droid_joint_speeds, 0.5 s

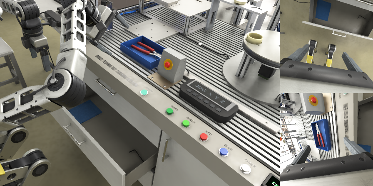R joints 121 36 -84 85 75 -96 -47, 563 -215 600, 66 -16 -73, -75 -8 -66, 110. L joints 118 14 -84 96 -61 99 -93, 342 -9 479, 0 0 -100, 0 -100 0, 110. Torso joints 62. Camera 65 -857 1032, 54 54 -65, 74 -67 6

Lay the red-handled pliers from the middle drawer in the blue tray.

[0.00, 0.01, 0.01, 0.02, 0.00, -0.01, 0.01, 0.00, 0.00, 0.00, 0.00, 0.00, 0.00, 0.00, 0.00, 0.00, 0.000]
